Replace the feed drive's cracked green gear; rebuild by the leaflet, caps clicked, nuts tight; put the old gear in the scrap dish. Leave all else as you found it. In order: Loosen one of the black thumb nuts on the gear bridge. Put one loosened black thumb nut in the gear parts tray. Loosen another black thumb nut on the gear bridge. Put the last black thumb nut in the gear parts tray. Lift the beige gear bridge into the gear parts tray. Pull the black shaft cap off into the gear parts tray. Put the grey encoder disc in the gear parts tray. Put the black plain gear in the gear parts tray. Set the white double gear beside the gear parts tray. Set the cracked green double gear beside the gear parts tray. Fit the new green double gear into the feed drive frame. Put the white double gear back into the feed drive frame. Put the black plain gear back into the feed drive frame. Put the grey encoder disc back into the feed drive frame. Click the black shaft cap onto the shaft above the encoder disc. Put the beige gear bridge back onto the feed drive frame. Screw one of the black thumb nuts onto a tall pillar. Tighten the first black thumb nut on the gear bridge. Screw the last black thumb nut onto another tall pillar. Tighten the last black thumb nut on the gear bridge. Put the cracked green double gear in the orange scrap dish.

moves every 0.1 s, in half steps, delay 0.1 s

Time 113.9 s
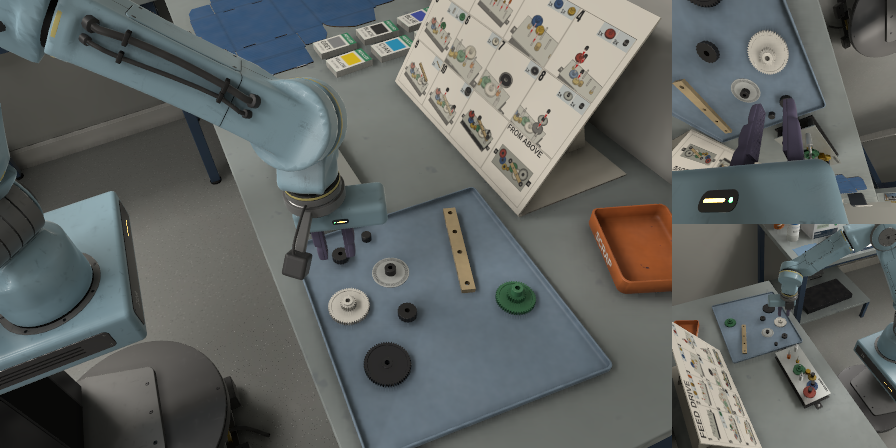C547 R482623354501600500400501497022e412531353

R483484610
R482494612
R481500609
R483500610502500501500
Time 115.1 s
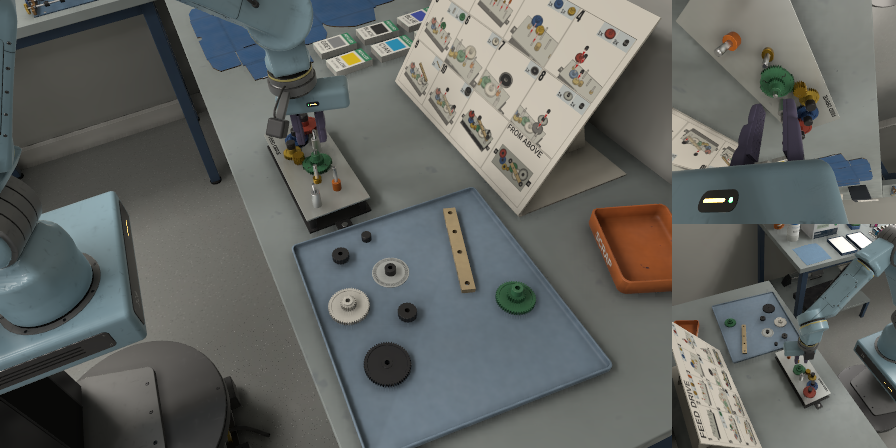C547 R473628407500600500400500497022e414530375

hold
hold
hold
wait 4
R501506498
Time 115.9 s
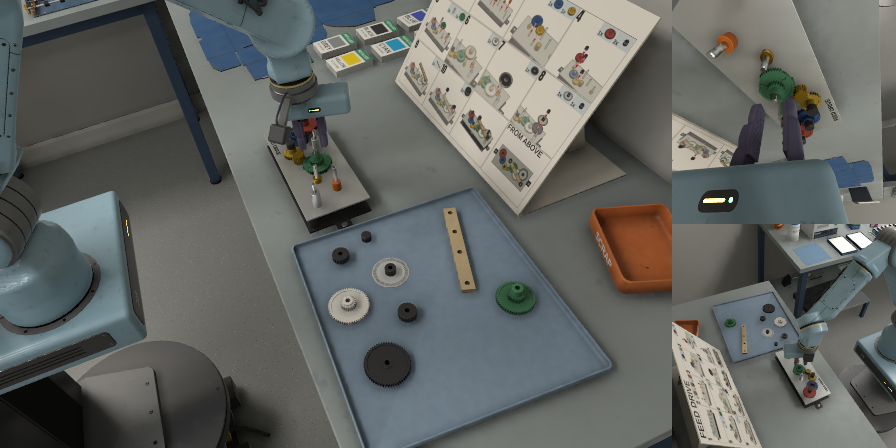C547 R473629407500600500400500497022e415531375

R501514498
R501520498
R500524500
R500522500
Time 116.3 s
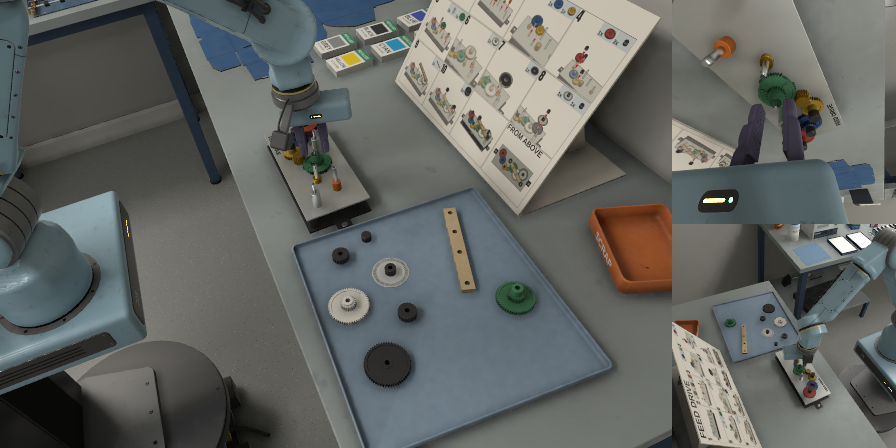C547 R473633407500600500400500497022e417532375

R500516500499500502486
R504508502
R506502501
R502500501
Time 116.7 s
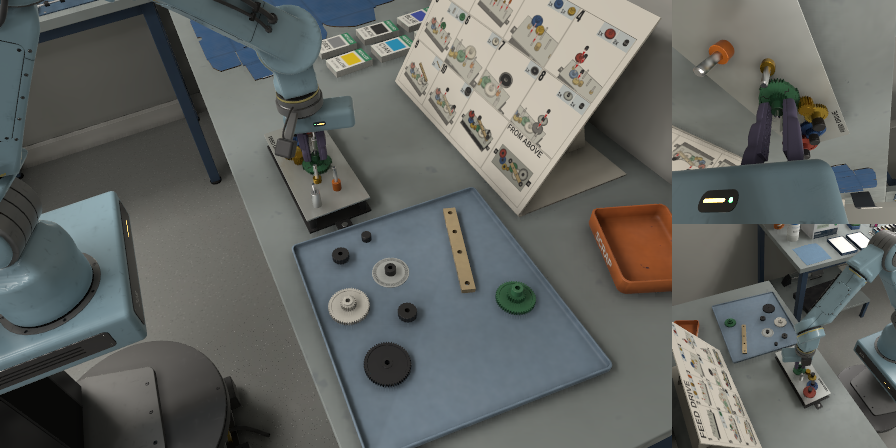C547 R474635407499600500400499497013e419533375

hold
hold
hold
R500490500
R500478500
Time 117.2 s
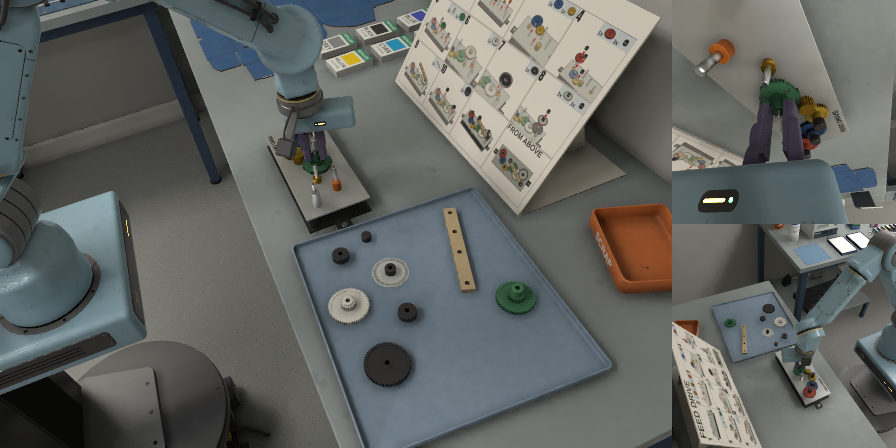C547 R474634407499600500400499497012e419533375

R500456500
R500442500
R501436498
R504444495
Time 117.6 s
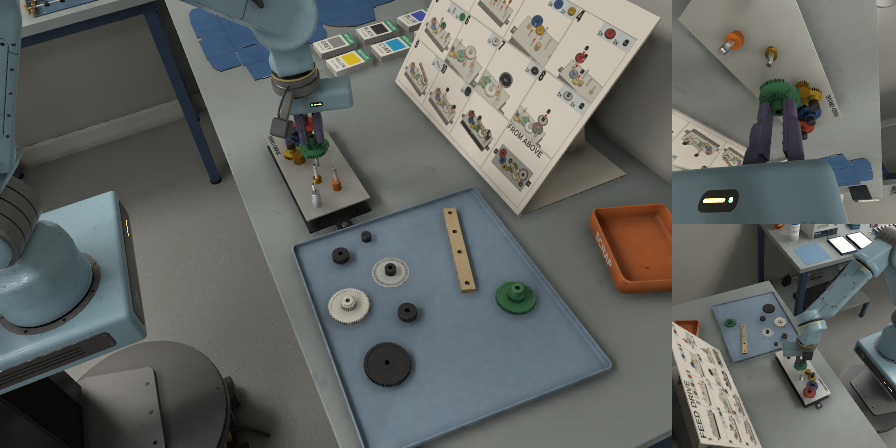C547 R474623407500600500400500497012e413530374

R513460484
R525478472
R543492456
R558498442
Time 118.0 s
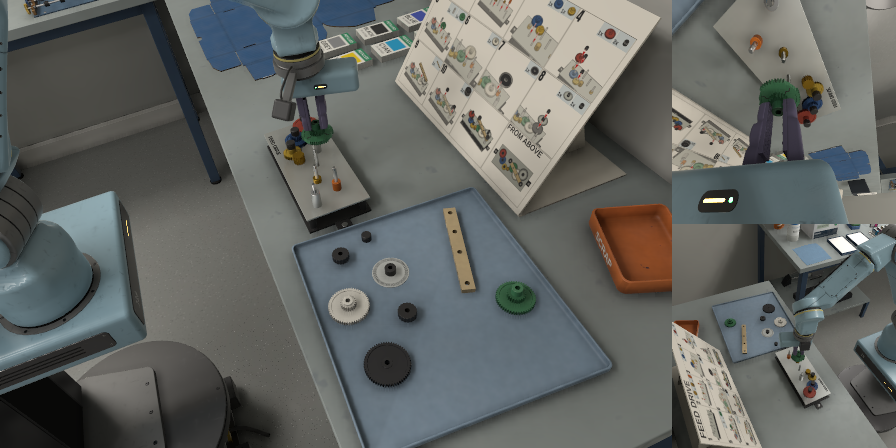C547 R479617401499600500400499497012e413530372

R568502429
R571502426
R572502424e545532463
R572504424
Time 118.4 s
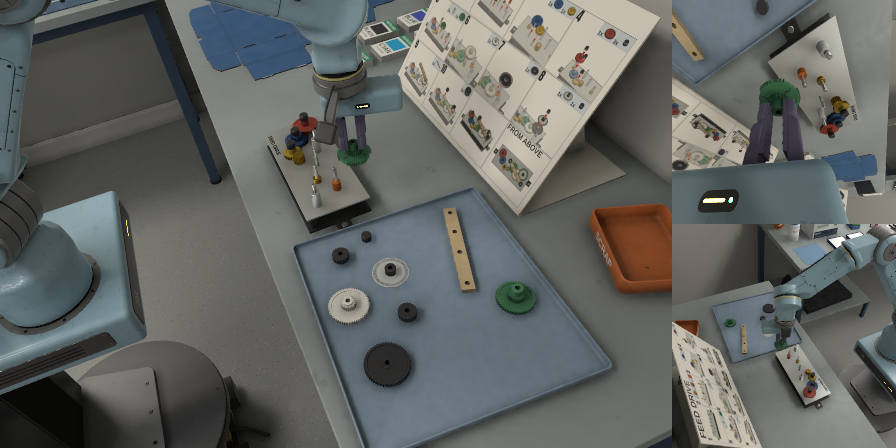C547 R494617386499600500400499497012e422536365

R569514427
R559526440
R544542454
R531556468
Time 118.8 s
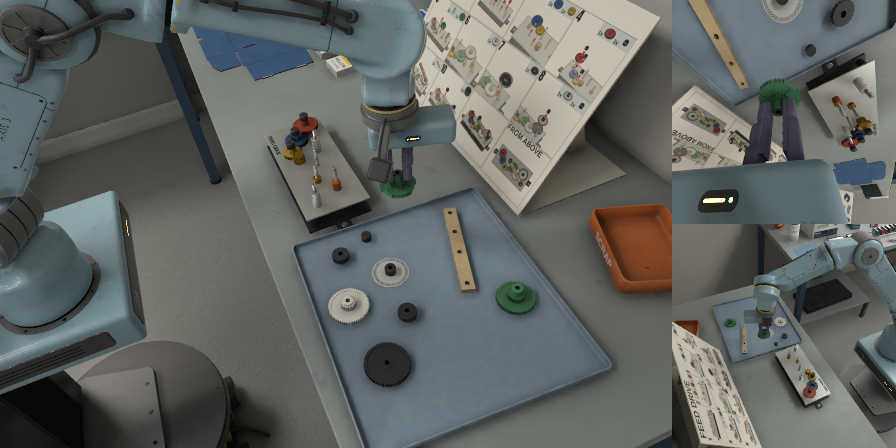C547 R507623373499600500400499497012e432545360

R517566486
R506568496
R500562500
R500552500
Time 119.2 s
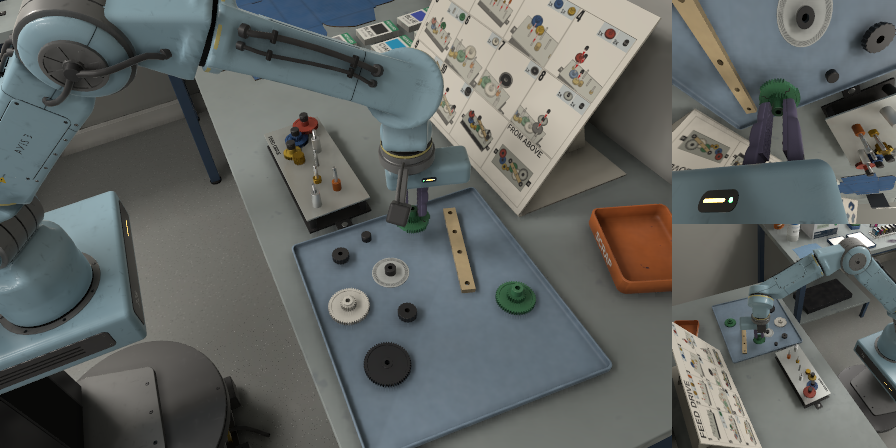C547 R509637370499600500400499496012e438551358

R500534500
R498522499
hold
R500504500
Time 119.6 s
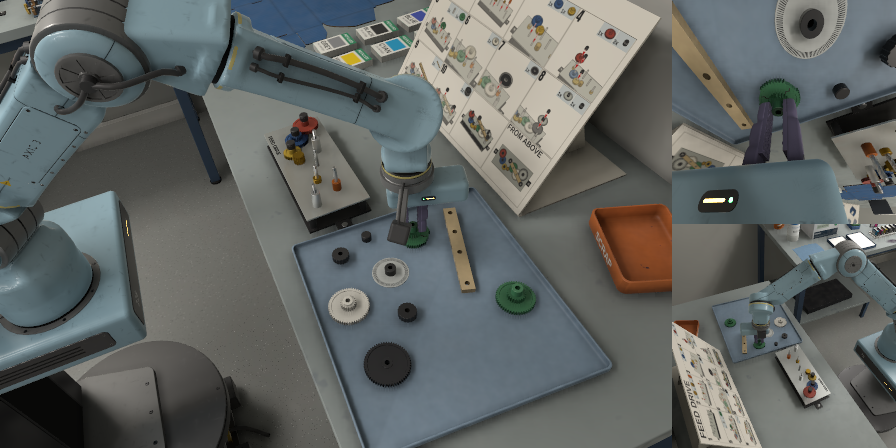C547 R509642370499600500400499496012e439552358

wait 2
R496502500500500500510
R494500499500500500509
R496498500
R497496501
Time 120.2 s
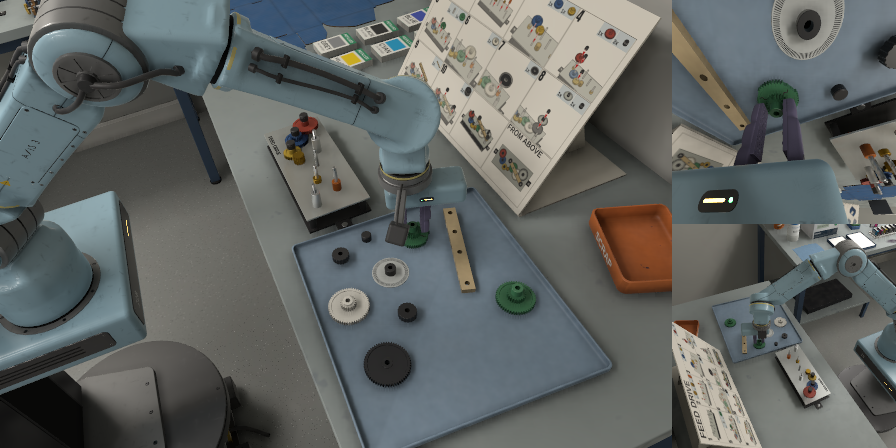C547 R509642370499600500400499496022e439552358

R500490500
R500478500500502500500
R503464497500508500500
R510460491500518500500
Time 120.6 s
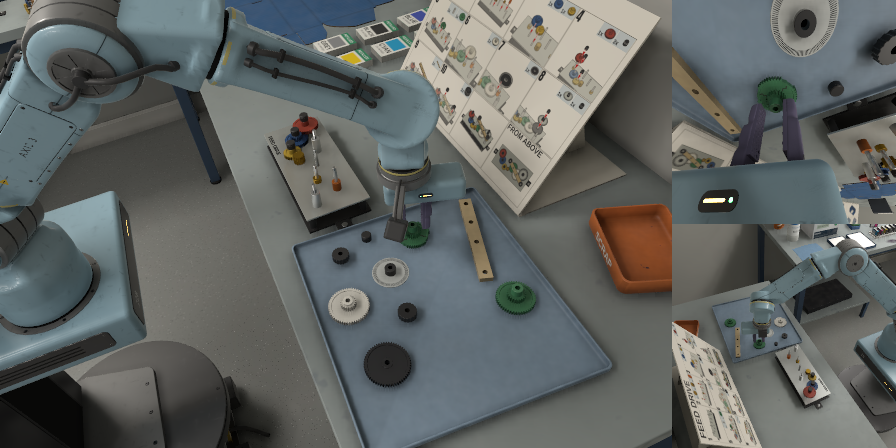C547 R509638370499600500400499498022e437550358

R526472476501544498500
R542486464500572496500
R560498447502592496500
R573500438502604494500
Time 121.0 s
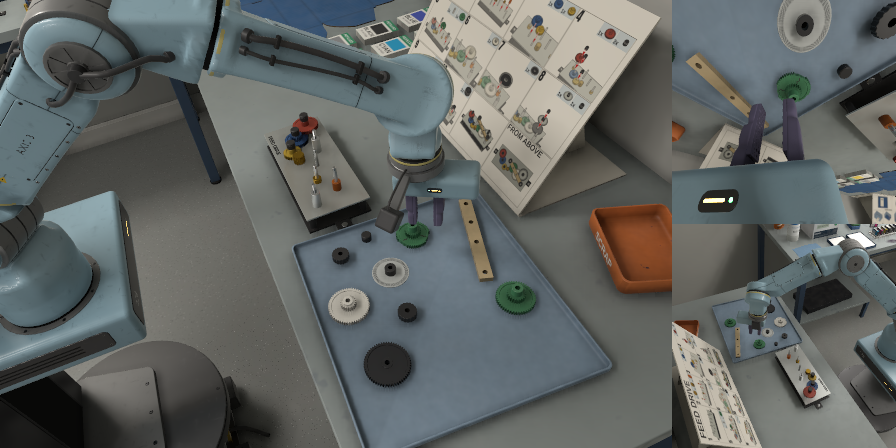C547 R515633365502600500407502537022e440554359

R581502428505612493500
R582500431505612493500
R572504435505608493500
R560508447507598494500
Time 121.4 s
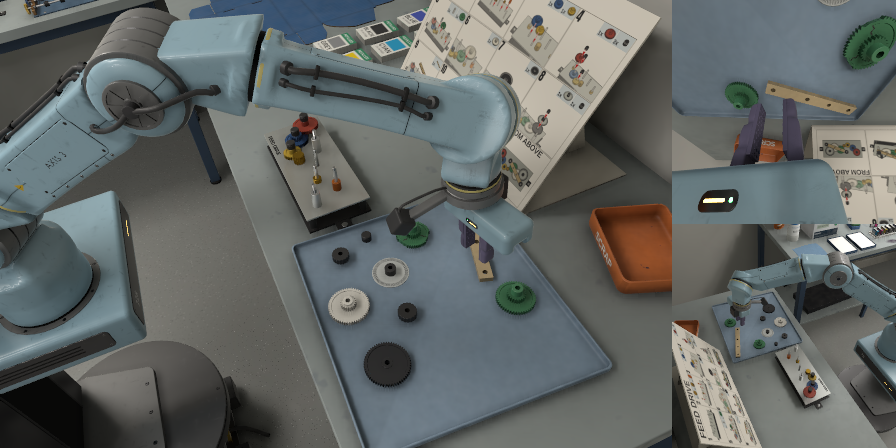C547 R533633350506600500464502593022e451570358

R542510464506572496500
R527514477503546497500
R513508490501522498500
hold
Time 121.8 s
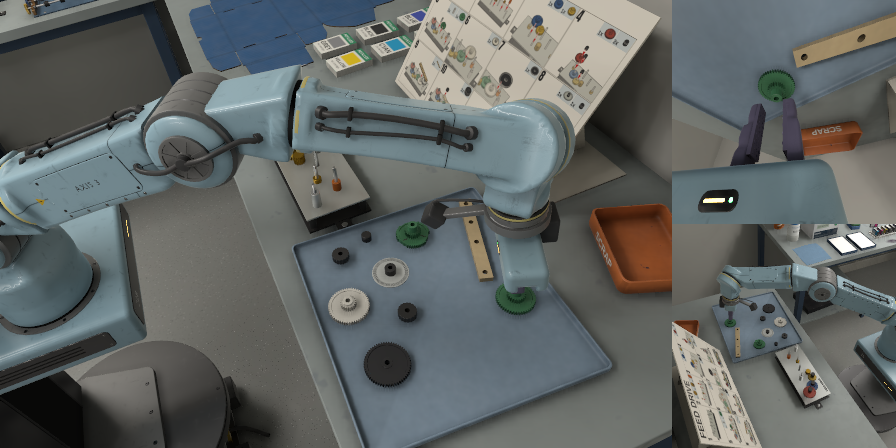C547 R541635343508600499512499599022e456582356

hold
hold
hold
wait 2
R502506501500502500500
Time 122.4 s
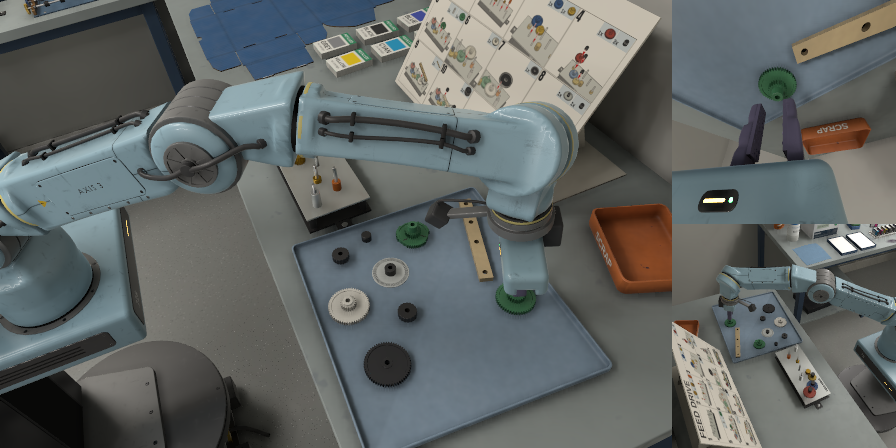C547 R541635343508600499512500599022e456582356

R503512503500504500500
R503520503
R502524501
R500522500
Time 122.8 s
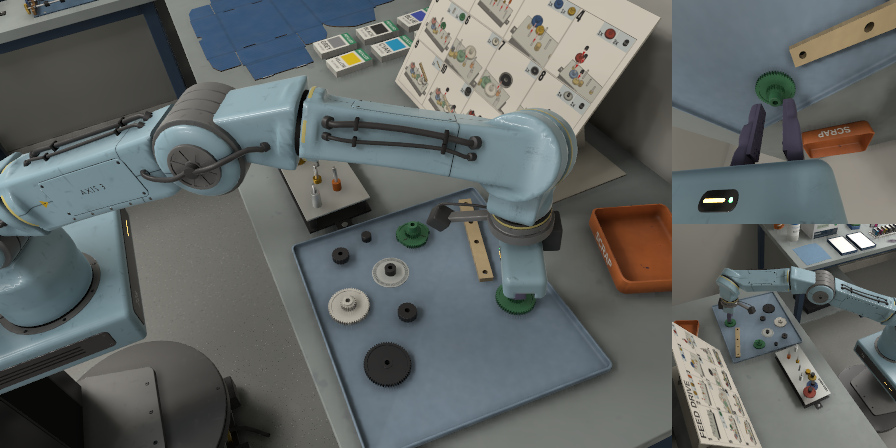C547 R541639343508600499514500599022e457583357

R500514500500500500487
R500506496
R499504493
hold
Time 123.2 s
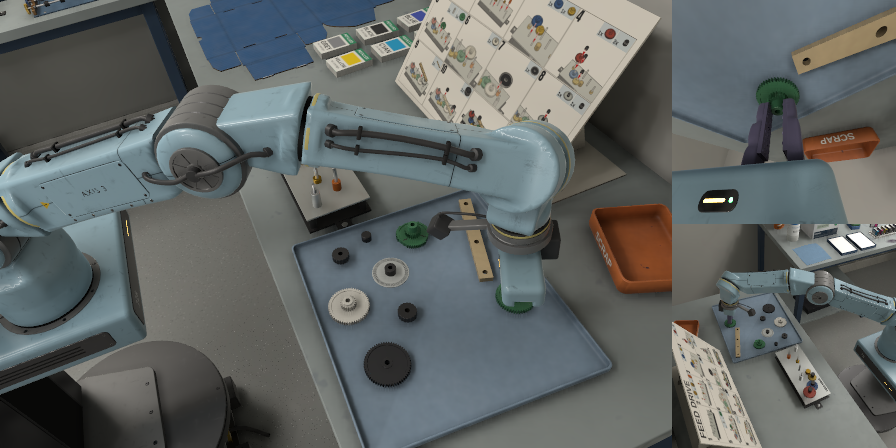C547 R541641342508600499514500599013e457584356

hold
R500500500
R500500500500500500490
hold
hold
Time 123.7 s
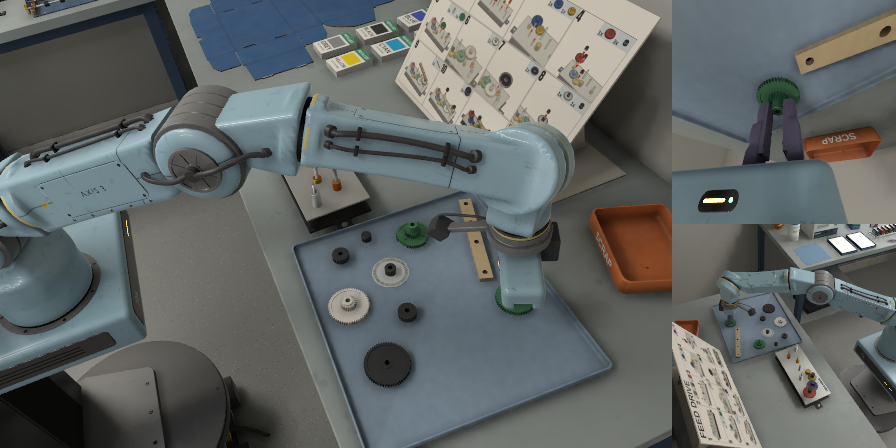C547 R541641342508600499514500599012e457584356

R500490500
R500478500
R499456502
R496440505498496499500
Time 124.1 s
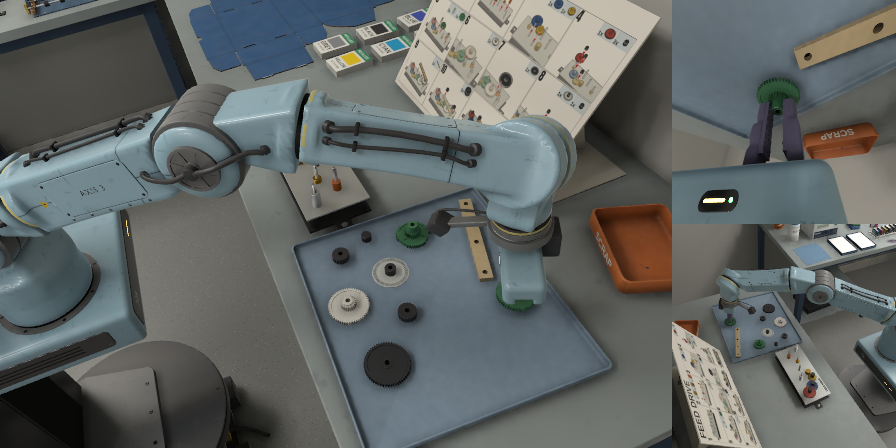C547 R541637342508600499514500599012e457583356

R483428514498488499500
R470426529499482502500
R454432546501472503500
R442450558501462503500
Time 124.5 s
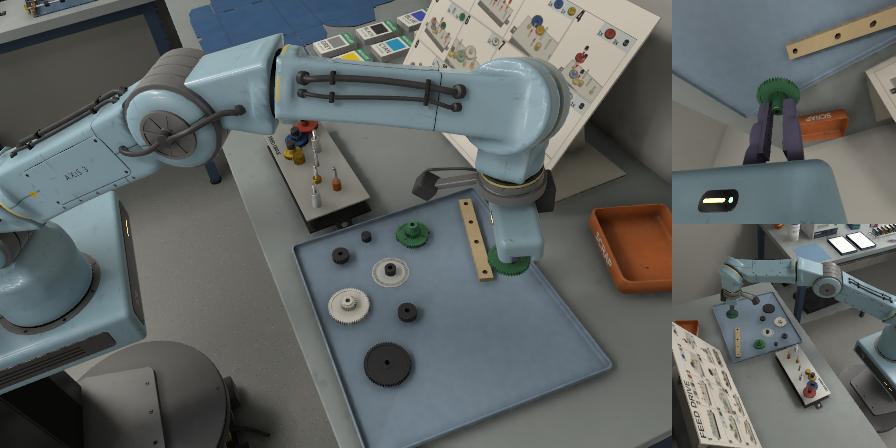C547 R535622348508600500501500600012e451568360

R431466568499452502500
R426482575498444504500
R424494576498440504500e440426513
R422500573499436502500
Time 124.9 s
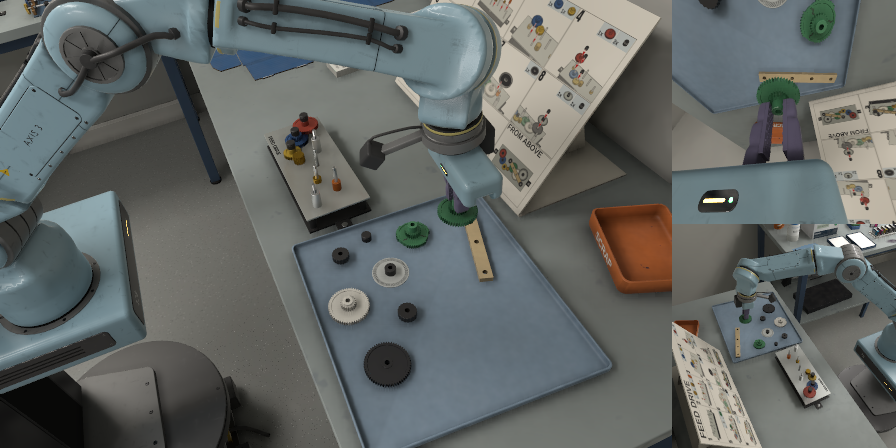C547 R519617363506600502461500592012e437549364

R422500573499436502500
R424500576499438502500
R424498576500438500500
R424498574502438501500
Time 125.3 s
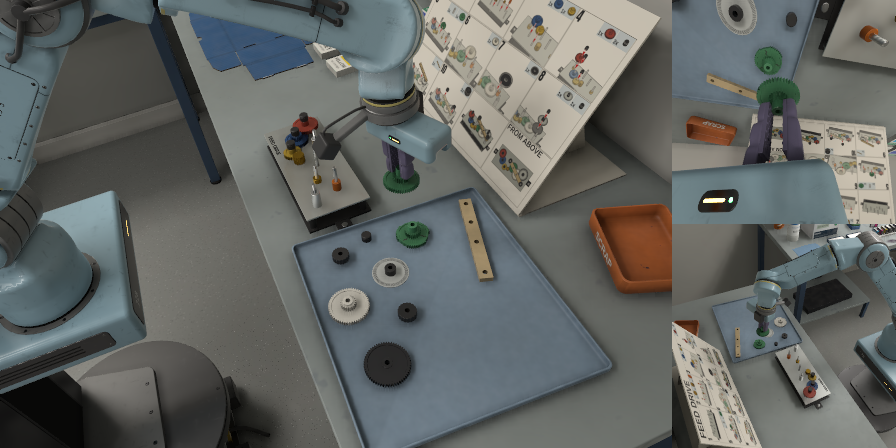C547 R502617380504600504423500564012e425538367

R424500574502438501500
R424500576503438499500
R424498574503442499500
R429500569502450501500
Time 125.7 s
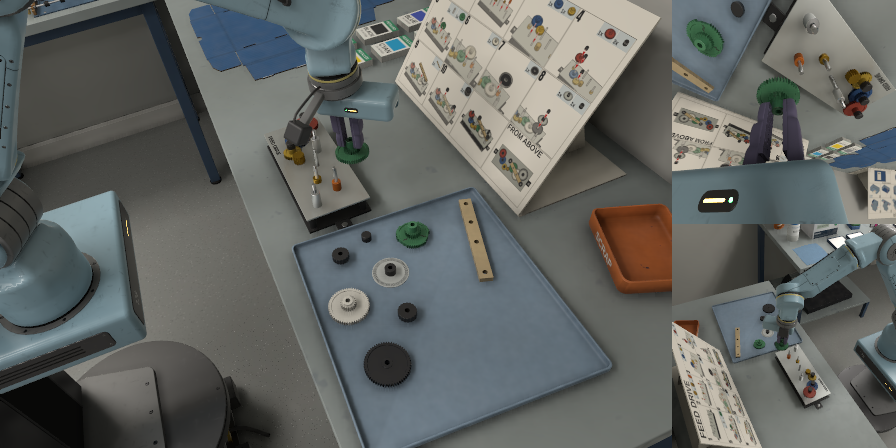C547 R488617394502600507404500528012e418532368

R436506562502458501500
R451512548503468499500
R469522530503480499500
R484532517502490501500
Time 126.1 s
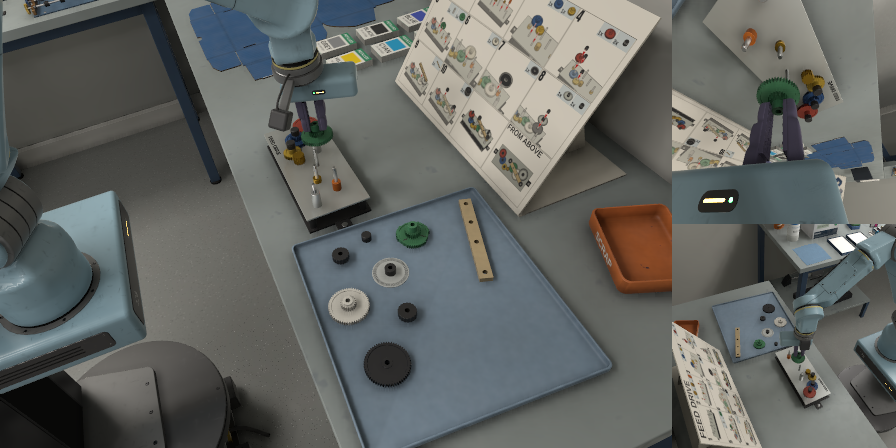C547 R475619405500600508400500499012e411528371

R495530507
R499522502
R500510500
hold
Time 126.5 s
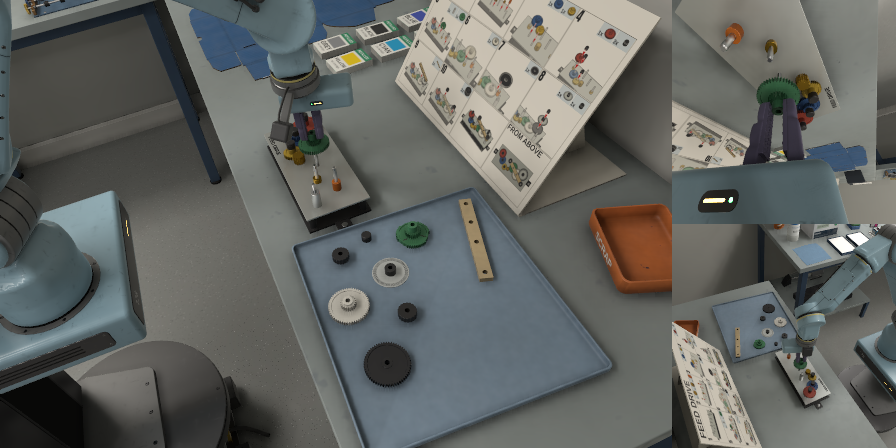C547 R474624407499600509400500497012e413530371

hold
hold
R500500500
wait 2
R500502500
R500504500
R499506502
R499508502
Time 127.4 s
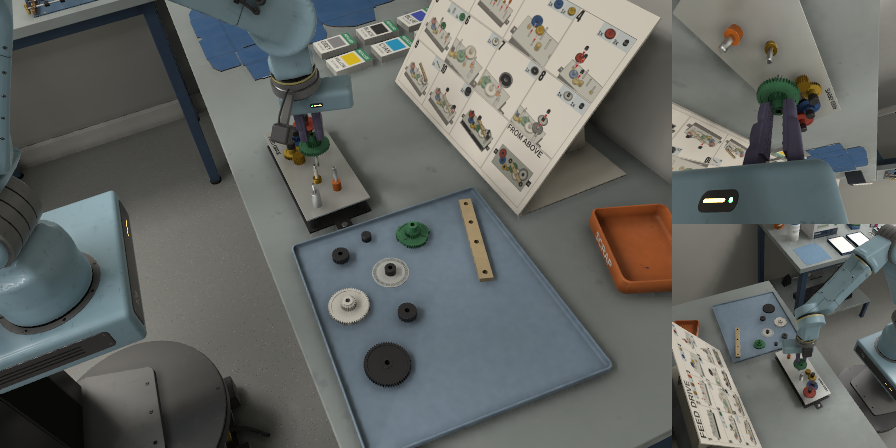C547 R474625407499600509400500497012e414530372

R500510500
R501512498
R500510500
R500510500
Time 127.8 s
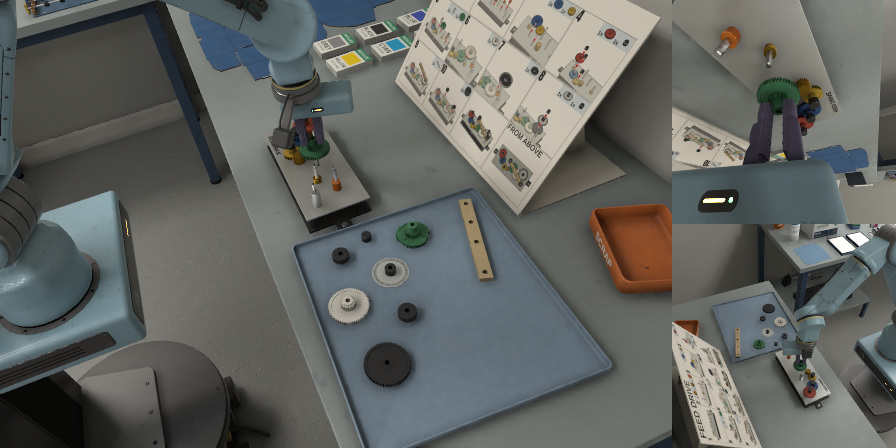C547 R474628407499600509400500497012e415531372

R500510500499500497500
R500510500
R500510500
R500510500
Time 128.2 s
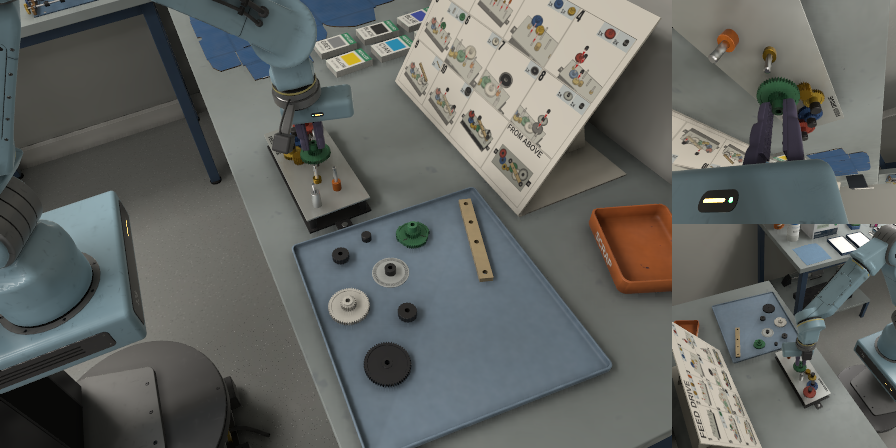C547 R474630407500600508400501497012e416531372

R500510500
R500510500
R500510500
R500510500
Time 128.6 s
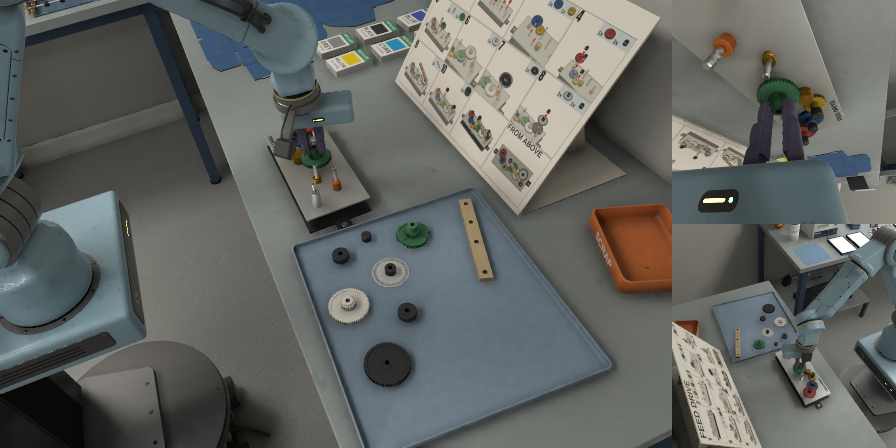C547 R474632407500600508400501497012e417532372

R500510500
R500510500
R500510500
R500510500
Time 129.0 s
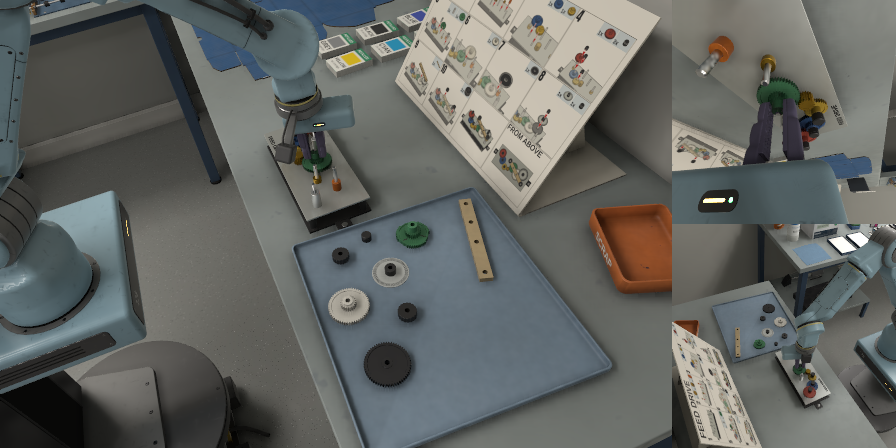C547 R474634407500600508400501497012e418532372

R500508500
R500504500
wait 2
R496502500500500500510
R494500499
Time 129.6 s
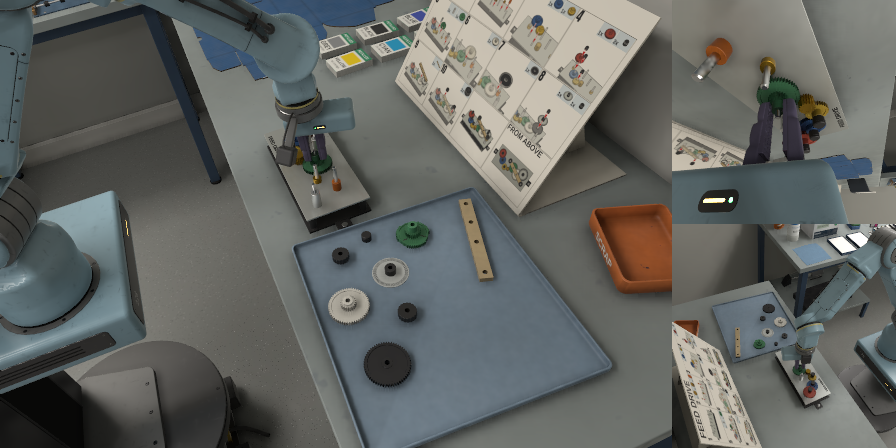C547 R474635407501600509400501497012e418533372

hold
hold
hold
R499498502
R499492502
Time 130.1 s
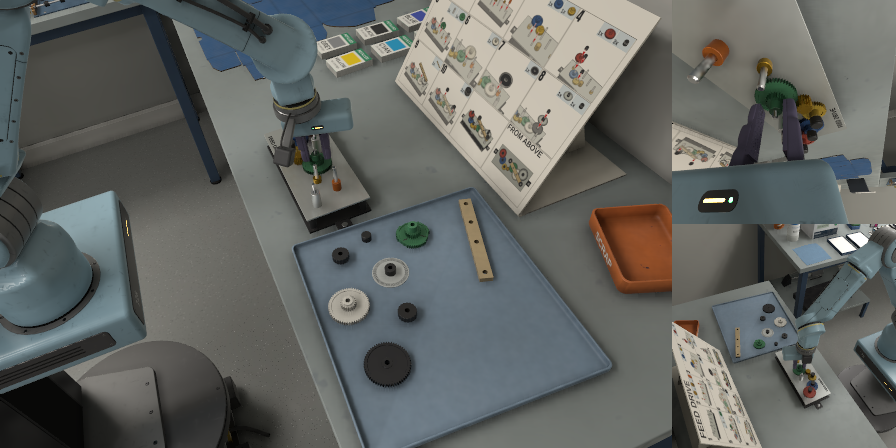C547 R473635407501600509400501497022e418532372

R500482500
R501464498
R501450498
R500450496
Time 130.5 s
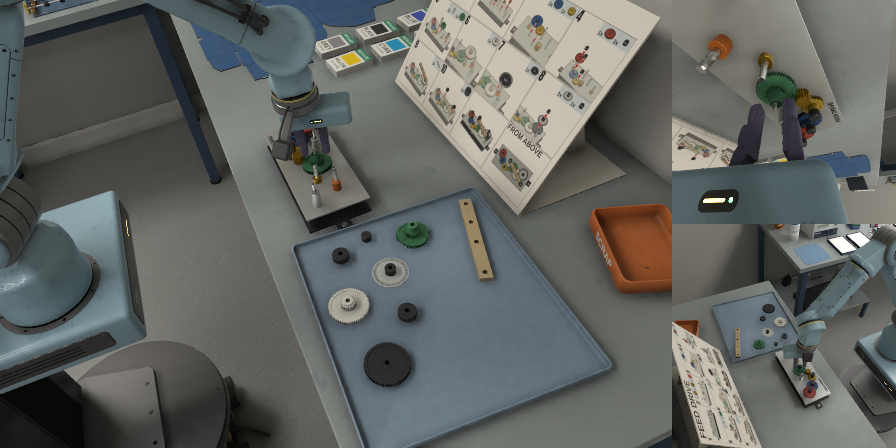C547 R473629407501600509400501497022e414530372

R500460489499500502505
R505476474
R508488456
R512496433498500499500
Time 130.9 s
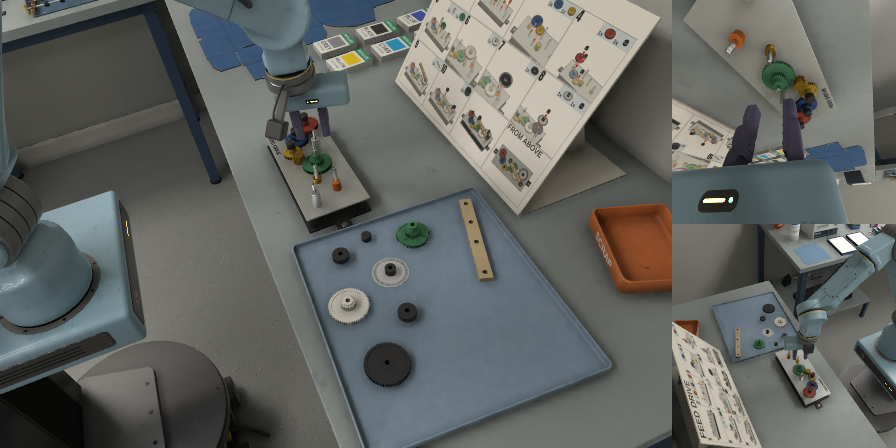C547 R474622403500600508400500497027e411528369

R513500419496500498500
R516502409496500500500
R515500406496500500500
R514502402496500500500
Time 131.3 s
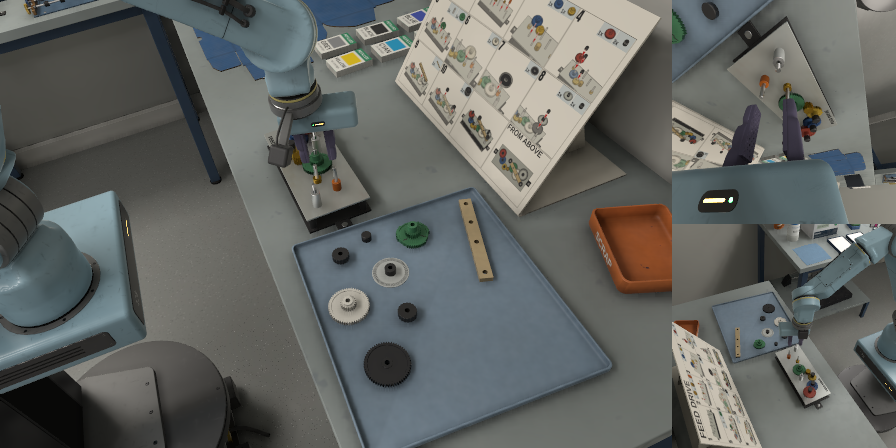C547 R477622385500600506400500497027e410528363

R514506402496500500500
R516518402496500500500
R516530402
R516544402496500498500
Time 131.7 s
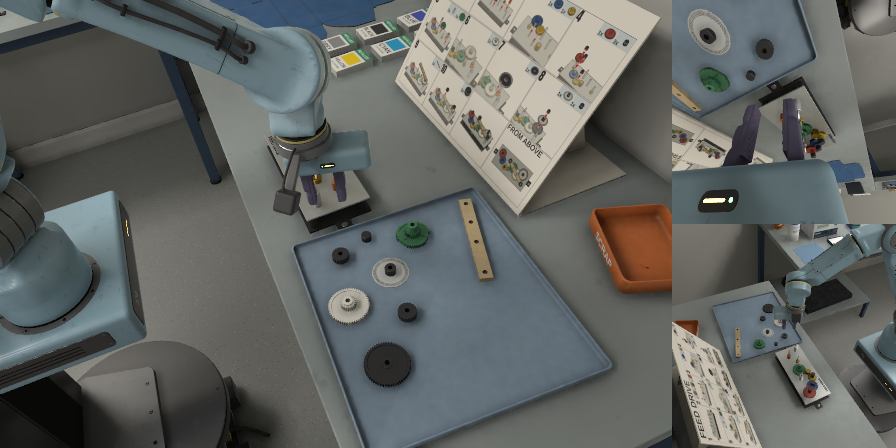C547 R480624365500600503400500497027e412530355

R515552406496500500500
R513550420496500500500
R511542435
R508528457498500499500
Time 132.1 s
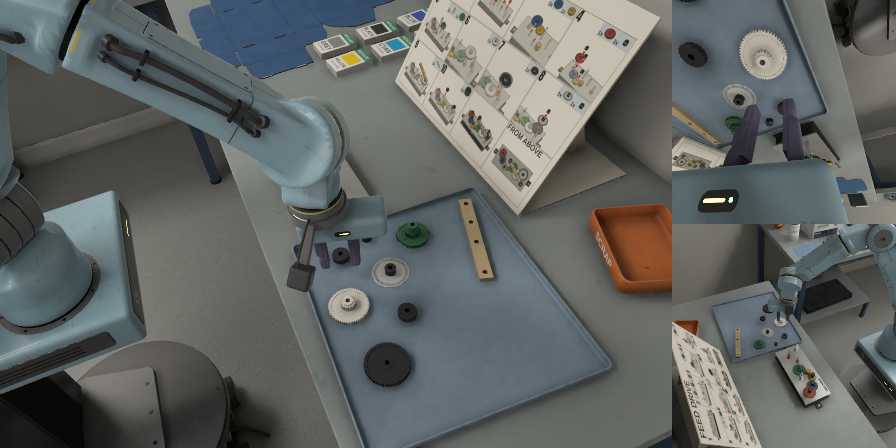C547 R483634346500600501400500497027e418536347

R505518474
R500508489
R499502497
hold
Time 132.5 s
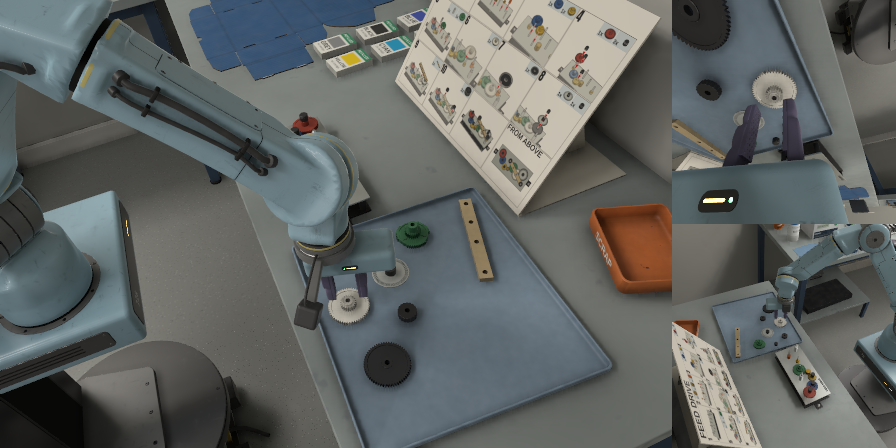C547 R484638341500600500400500497027e419537345

hold
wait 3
R500506500
R500512500498500499500
R500520500
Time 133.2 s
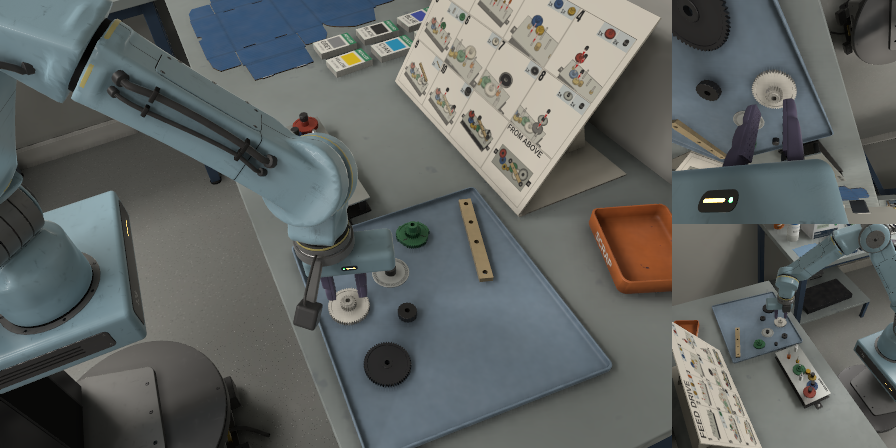C547 R483638341500600500400500497027e420537346

R499524502
R500522500
R502516501500500500485
R504508502
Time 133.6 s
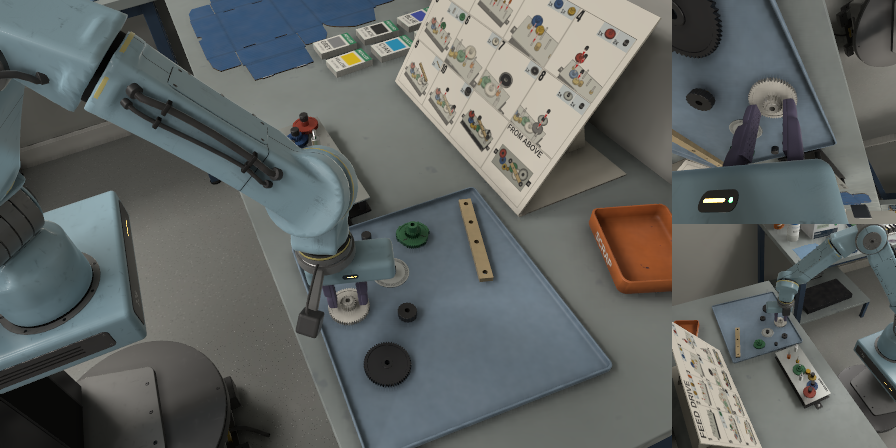C547 R483643341500600499400500497027e422539345

R506502501
R504500500
R503500499
R502500501500500500492
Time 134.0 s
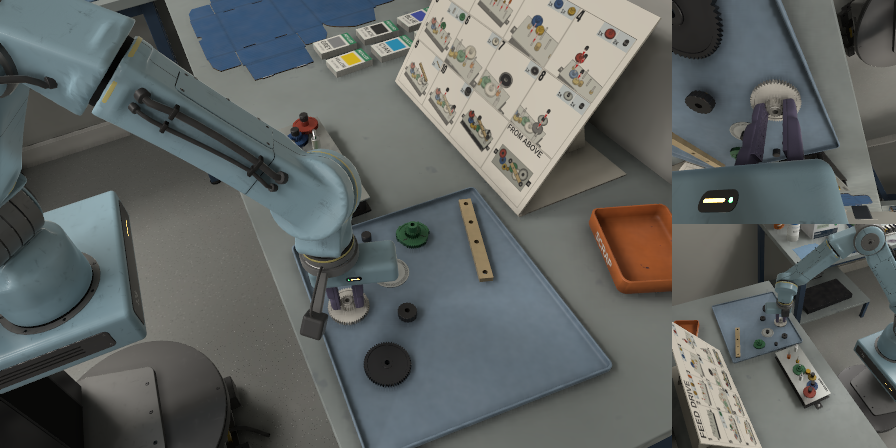C547 R484644341500600499400500497018e423540345

hold
R500500500
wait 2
R500490500
R500476500
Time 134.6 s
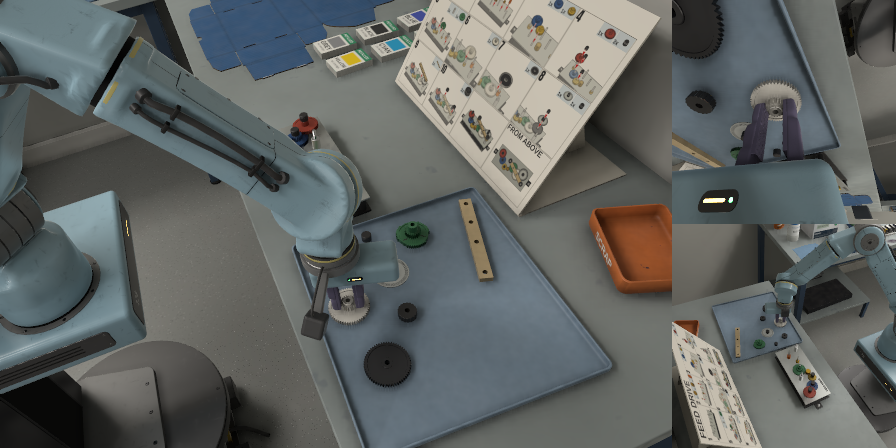C547 R484643341500600499400500497018e422539345

R499456502
R499440506
R495430522
R491428540
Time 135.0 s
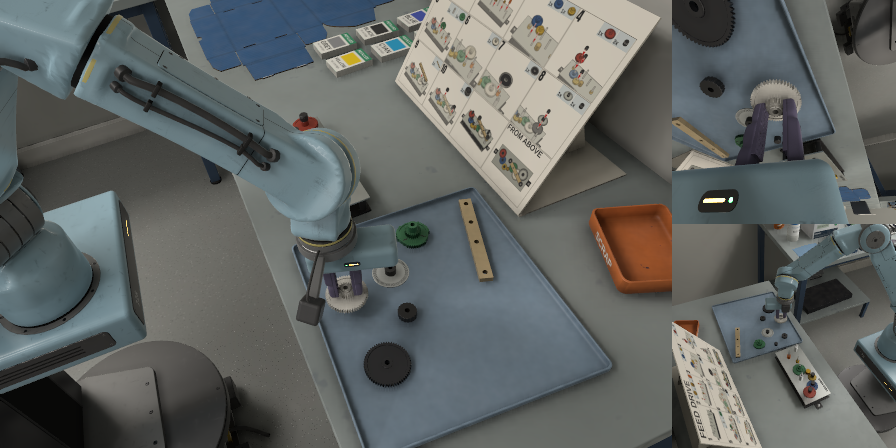C547 R484633343501600499400501497018e417534348

R488436562
R484446582
R482468597
R482486601
